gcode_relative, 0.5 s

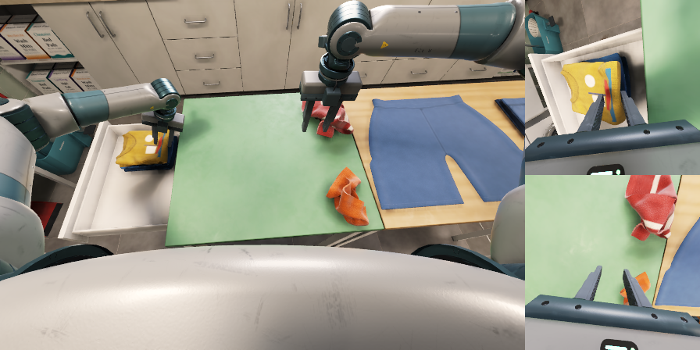R 515 -154 998, 0 0 -100, 0 -100 0, 50. L 609 403 793, -2 42 -91, 6 -91 -42, 40. Base. Head 0 63. Camera 119 1 1468, 45 0 -89, 0 -100 0

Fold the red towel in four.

T2 G91 G1 X0.8 Y-9.6 Z2.1 A-9.6 B-0.6 C0.1 S39.9
